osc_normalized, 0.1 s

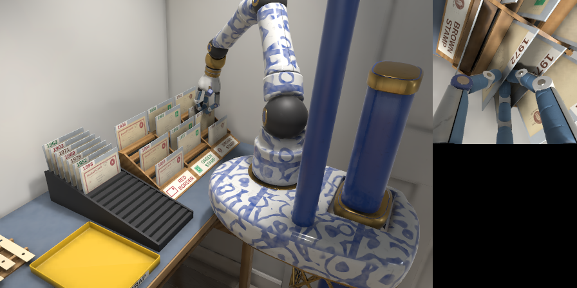R 485 -316 149, 20 2 -98, 98 0 20, 9, tips 0 -15 146, 9 5 146, -10 6 146. Base. Camera -192 815 704, 42 -77 -47, -87 -49 3

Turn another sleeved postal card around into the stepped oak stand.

[-0.004, 0.016, 0.063, 0.000, 0.000, 0.000, 0.74, 0.000, 0.000, 0.000, 0.000, 0.000, 0.000, 0.000, 0.000, 0.000, 0.000, 0.000, 0.000]
